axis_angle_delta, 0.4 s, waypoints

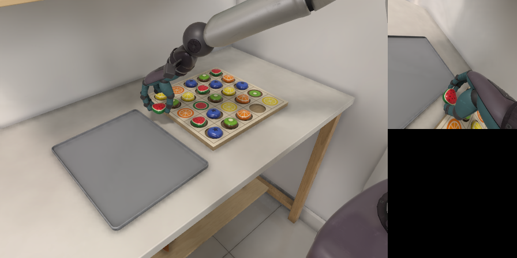R 658 163 815, 0 1 -100, 82 57 1, 36, tips 15 21 124, 24 71 125, 6 72 125, -10 42 57, -22 41 51. Camera 53 424 1256, 66 -41 -62, -53 -85 0

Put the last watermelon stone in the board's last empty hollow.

position: -3.1 -8.7 -0.1; rotation: 0.00 0.00 -1.00 20.6; gripper: 2.1; thumb: 0.0 0.7 -0.1; index: -0.1 -0.3 -0.1; middle: 0.0 -0.3 -0.1; ring: 0.0 0.1 -0.1; little: 0.1 -0.1 0.0
